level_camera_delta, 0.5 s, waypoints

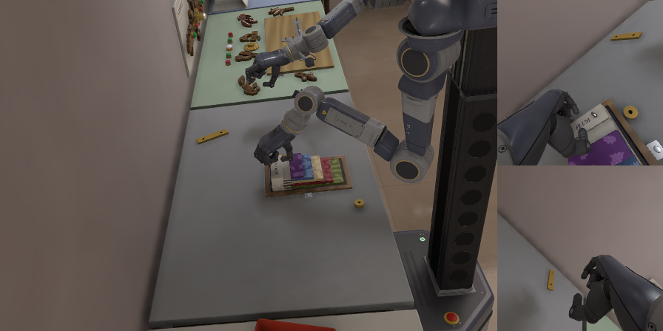R -81 786 1481, -52 85 1, -84 -52 -17, 18, tips 17 24 106, 17 70 108, 7 44 74, -10 40 66, -21 39 60. L -42 884 1174, 2 100 1, 100 -2 -2, 18, tips 17 -24 106, 17 -69 107, 6 -44 74, -10 -40 65, -21 -39 59. Base. Camera 944, -8 60 80, 99 14 0

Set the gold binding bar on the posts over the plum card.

R451519488487540487499t500501500i500500500m500500501r500500501l500500501 L494441434500507526501t500500500i500500500m500500500r500500500l500500500 B500500500
